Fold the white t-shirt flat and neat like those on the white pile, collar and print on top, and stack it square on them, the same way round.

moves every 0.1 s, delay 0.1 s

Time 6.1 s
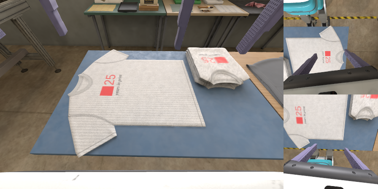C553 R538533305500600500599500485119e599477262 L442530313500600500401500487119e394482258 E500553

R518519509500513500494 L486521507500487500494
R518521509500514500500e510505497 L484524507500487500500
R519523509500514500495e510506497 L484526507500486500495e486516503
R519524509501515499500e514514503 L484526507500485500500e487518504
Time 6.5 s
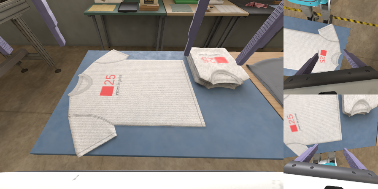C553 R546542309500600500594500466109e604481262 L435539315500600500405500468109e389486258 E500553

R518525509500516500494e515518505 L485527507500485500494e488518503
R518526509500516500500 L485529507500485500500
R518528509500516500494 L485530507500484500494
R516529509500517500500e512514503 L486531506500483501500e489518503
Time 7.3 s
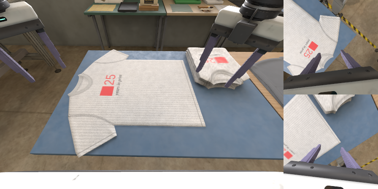C553 R561566316500600500567500425086e616495265 L423565321500600500432500427086e379502260 E500553

R511531505500517500494e509520505 L490532505501484500494e492521502
R510530505500517500500e507518505 L491532504501484500500
R509530505500516500495e505514504 L493531503500484500495
R507529504500515500500e506517504 L494530503500485500500e496514502
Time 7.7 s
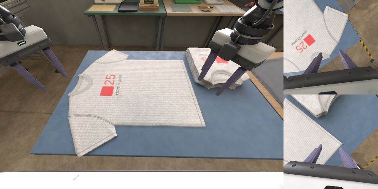C553 R566580319500600500545500411074e620503267 L419579323500600500451500413074e376510261 E500553

R506529503500515500495e506518504 L494529503500486500495
R505527503501514500500 L495528502500487500500
R505525502501513500497 L496526501501487500497e497515502
R504524501500512500500e502513503 L497524501501488500500e496515501
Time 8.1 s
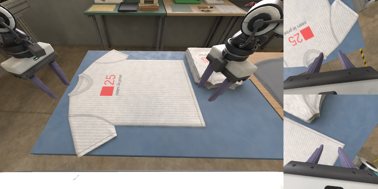C553 R569593320500600500524500403064e622510269 L416592324500600499472499404064e375515263 E500553

R502522501500511500497e503516504 L498523501500489500497
R502520502500509500500e502514504 L498520501500491500500
R502518501500508500500e500508503 L499517501500492500500
R501514500500507500500 L499514500500493500500
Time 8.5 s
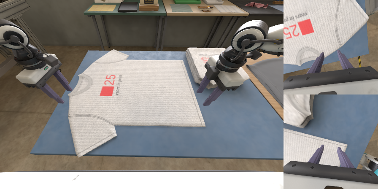C553 R570602321500600500507500400058e622516270 L415602325500600500488500401058e374520264 E500553

R500510500501505500497 L499511500500495500497
R500508500501504500500 L500508500501496500500
R500505500 L500505500
R500502500500501500500 L500502500500499500500
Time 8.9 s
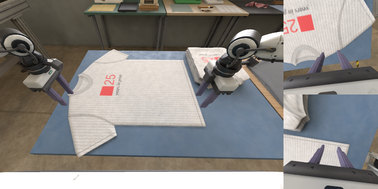C553 R571607321500600500498500400055e622517271 L415607325500600500497500400055e375521265 E500553

hold
hold
R500503501 L500503500
R500508501 L500508501
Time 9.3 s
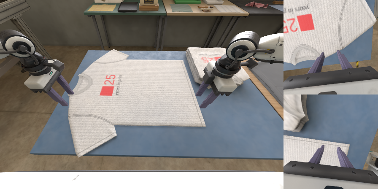C553 R571608321500600500497500400055e622517271 L415608325500600500498500400055e375521265 E500553

R499513501 L500513501e499510502
R498517501e499510505 L500517501
R498518501e500516505 L499519501
R499518501 L500517501
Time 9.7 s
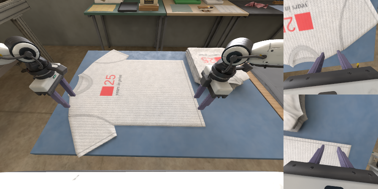C553 R570613321500600500497500400055e622520273 L415613325500600500498500400055e375525266 E500553

R500514501 L500513501
R499510501 L500510500
L500505501
R500501500
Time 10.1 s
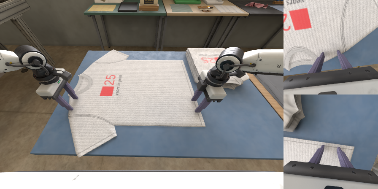C553 R570620322500600500497500400055e621524275 L415620326500600500497500400055e375527267 E500553

L500500500
hold
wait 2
R500502500 L500502500
R500504500 L500504500
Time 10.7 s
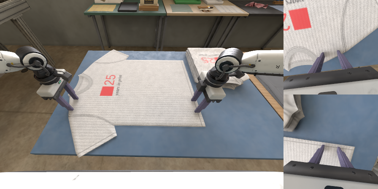C553 R570620322500600500497500400055e621524275 L415620326500600500497500400055e375527267 E500553

hold
L500501500
hold
hold
R500502500 L500502500
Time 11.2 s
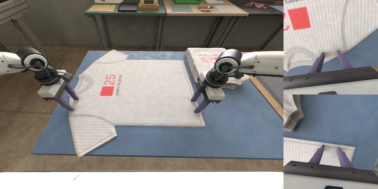C553 R570621322500600500497500400055e621525275 L415621326500600500497500400055e375527268 E500553

R500504500 L500503500
L500503500
hold
hold
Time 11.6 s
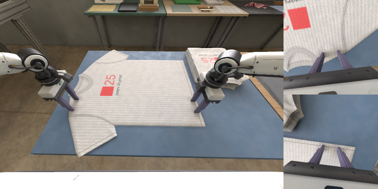C553 R570621322500600501497501400055e621525275 L415621326500600500497500400055e375527268 E500553

R500503500499500500495 L500502500500500500495
hold
R500503500500500500500
hold
hold
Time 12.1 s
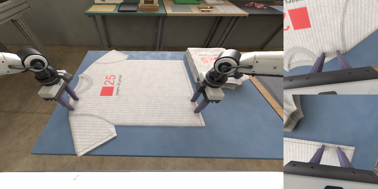C553 R570621322500600500497500400050e621525276 L415621326500600501497501400050e375527268 E500553

hold
R500503499500500500495 L500503500499500500495
hold
hold
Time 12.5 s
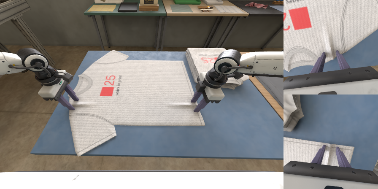C553 R570621322500600501498501400045e621525276 L415621326500600500497500400045e375527268 E500553

hold
R500503500499500500495 L500502499500500500495
hold
R501502500500500500497
R501502500500500500490
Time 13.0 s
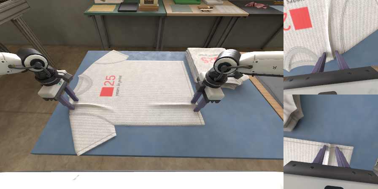C553 R570621322500600500498500400040e621525276 L415621326500600500497500400040e375527268 E500553

hold
R500503499500500500509
hold
hold
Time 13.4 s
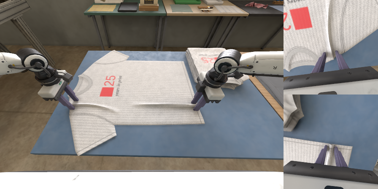C553 R570621322500600500498500400031e621525275 L415621326500600500497500400040e375527268 E500553

hold
hold
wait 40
R501502500500500500496 L499502499499500500495
hold
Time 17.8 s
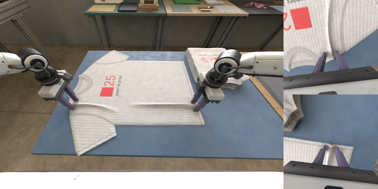C553 R570621322500600500498500400040e621525275 L415621326500600500497500400040e375527268 E500553

hold
hold
hold
R500503499499500500497
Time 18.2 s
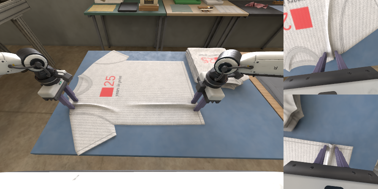C553 R570621322500600501498501400036e621525275 L415621326500600500497500400035e375527268 E500553

hold
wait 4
R500502500500500500503
hold
hold
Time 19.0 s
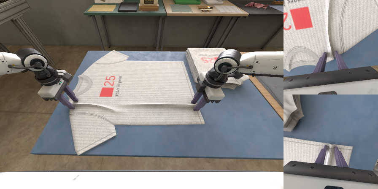C553 R570621322500600500498500400033e621525275 L415621326500600500497500400035e375527268 E500553

hold
R500503499500500500497
hold
hold
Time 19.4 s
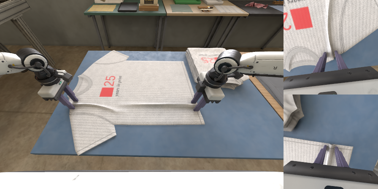C553 R570621322500600501498501400036e621525275 L415621326500600500497500400035e375527268 E500553

R501502500499500500496
R501502499499500500509
hold
hold
